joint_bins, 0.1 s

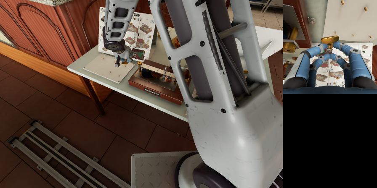R joints -30 39 103 -70 25 19, 939 251 104, 59 -13 -80, 28 96 6, 10, tips 18 -11 147, 18 15 146, -18 6 146, -18 -6 145. Torso joints 339. Base. Head -3 53. Camera 309 187 554, 61 -3 -79, -4 -100 0

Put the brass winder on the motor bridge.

132 125 123 169 131 87 0 128 129 128 128 126 128 128 127 127 128 129 127 128 128 128 128 128 128
